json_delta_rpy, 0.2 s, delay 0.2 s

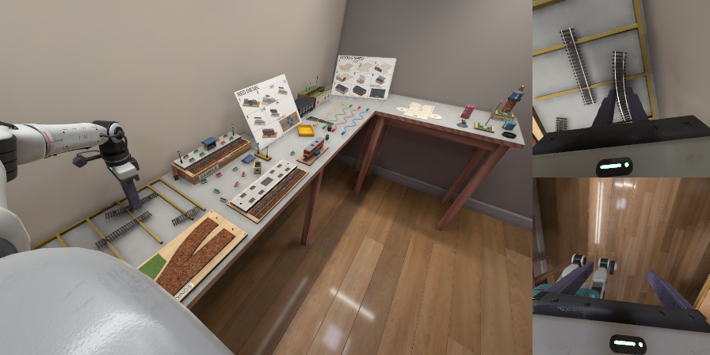R 345 -274 377, 0 0 -100, 0 -100 0, 128. L 285 730 18, -8 0 -100, 9 100 0, 28. Base. Head 37 39. Camera 138 52 555, 62 47 -63, 60 -80 0

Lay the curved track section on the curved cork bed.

{"left": {"position": {"x": 0.2, "y": -2.4, "z": 19.0}, "rotation": {"roll": 0.0, "pitch": 0.0, "yaw": -1.3}, "grip": 0.17}}
